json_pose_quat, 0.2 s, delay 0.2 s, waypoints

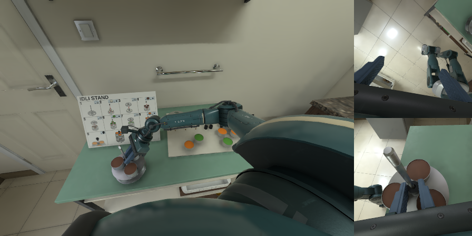R 456 -19 110, 6 71 -70, 100 -9 0, 22. L 277 401 502, 0 0 -100, 0 -100 0, 110. Base. Head -34 41. Camera 99 -47 596, 62 -42 -66, -56 -83 0
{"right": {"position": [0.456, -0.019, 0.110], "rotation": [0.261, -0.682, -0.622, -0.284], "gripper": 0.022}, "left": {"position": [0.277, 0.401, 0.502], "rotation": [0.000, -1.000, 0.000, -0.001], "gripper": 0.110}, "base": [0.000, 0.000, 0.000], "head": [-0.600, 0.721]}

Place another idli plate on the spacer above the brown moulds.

{"right": {"position": [0.457, -0.020, 0.111], "rotation": [0.258, -0.683, -0.622, -0.283], "gripper": 0.033}, "head": [-0.583, 0.718]}
